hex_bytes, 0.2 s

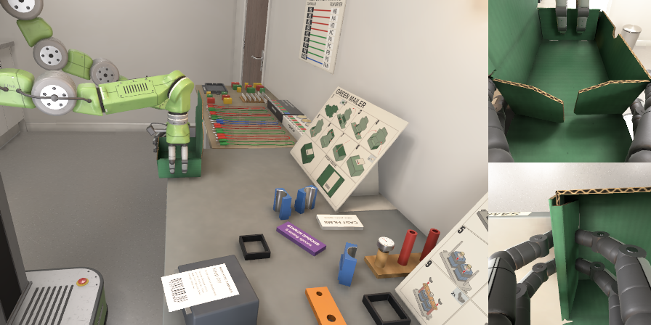R -175 471 966, 0 100 -1, -19 1 98, 12, tips 18 -16 145, 18 12 144, -18 12 145, -18 -16 146. L -205 472 1146, 17 32 -93, -98 0 -18, 126, tips 19 81 143, 18 -81 143, -18 -81 143, -18 80 143. Base. Camera 1353, 3 41 91, 100 -7 0

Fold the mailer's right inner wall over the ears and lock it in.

8017D37FE800800800FFF8008217EB8007E17EF8007E77EF8008287DC800800800800800800000800800800800800800800800800800800800800800800
